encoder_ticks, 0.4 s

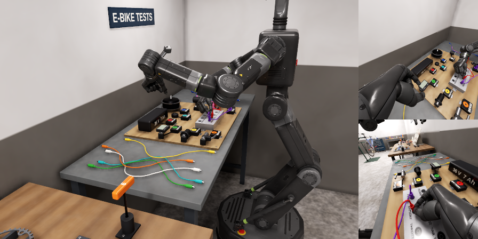R joints 54 34 -85 95 106 -42 -8, 320 24 892, -57 33 -75, 50 86 -1, 0, tips 14 41 124, 17 53 125, 7 43 71, -10 41 63, -21 39 57. L joints 41 62 -15 76 107 -92 -14, 439 400 1112, -29 -49 -82, -87 50 1, 10, tips 15 -29 125, 15 -64 126, 6 -44 74, -10 -40 66, -21 -39 60. Torso joints 387. Base. Camera -69 1474 1421, 35 -87 -35, -93 -36 -2
2664,2437,1079,3131,3258,1572,1954,0,14,41,124,17,53,125,7,43,71,-10,41,63,-21,39,57,2516,2758,1879,2917,3267,1000,1893,10,15,-29,125,15,-64,126,6,-44,74,-10,-40,66,-21,-39,60,387,0,0,2048

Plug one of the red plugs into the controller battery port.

2662,2436,1077,3133,3256,1574,1956,0,16,47,122,17,47,123,7,43,71,-10,41,63,-21,39,57,2515,2758,1879,2917,3267,1000,1893,10,15,-29,125,15,-64,126,6,-44,74,-10,-40,66,-21,-39,59,387,0,0,2048
